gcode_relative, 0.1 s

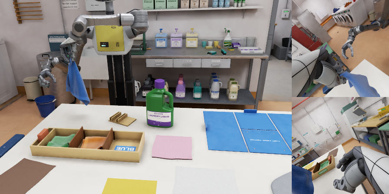R 496 -332 212, 43 80 -42, 88 -48 0, 32, tips 15 27 134, 25 75 135, 6 75 135, -11 75 131. L 579 -124 393, -1 0 -100, 18 98 0, 0, tips 17 -41 135, 26 -54 136, 7 -54 136, -11 -51 132. Base. Camera 1940 532 746, -91 -14 -40, -13 99 -4

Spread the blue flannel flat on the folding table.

T1 G91 G1 X0.0 Y0.0 Z0.0 A0.0 B0.0 C0.0 S31.7
T2 G91 G1 X0.0 Y0.0 Z0.0 A0.0 B0.0 C0.0 S0.1
